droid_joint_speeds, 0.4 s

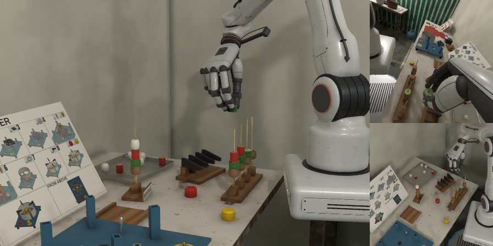R joints 58 15 102 -116 -111 95, 339 -281 244, -17 11 -98, 50 87 1, 21, tips 22 45 177, 34 87 178, 9 87 178, -14 58 86, -31 57 78. Torso joints 530. Base. Camera 278 1291 522, 13 -97 -21, -99 -13 0

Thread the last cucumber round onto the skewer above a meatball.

[0.10, -0.04, 0.07, -0.16, -0.30, -0.37, 0.96, -0.004, -0.001, -0.002, 0.000, 0.000, 0.000, 0.000, 0.000, 0.000, 0.000, 0.000, 0.000, 0.000, 0.000, 0.000, 0.000, 0.000, 0.000, 0.000]
